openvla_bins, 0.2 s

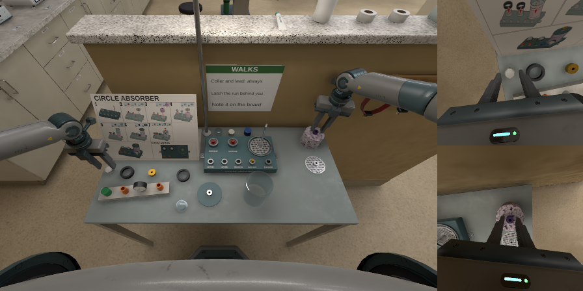R 452 -75 843, -1 57 82, 97 22 -14, 31. L -483 87 794, -1 57 82, 100 0 1, 50. Base. Head 0 55. Camera 749, 0 -57 -82

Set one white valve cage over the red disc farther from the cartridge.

128 129 131 127 128 128 62 128 128 128 128 128 128 100 128 128 128 128 128
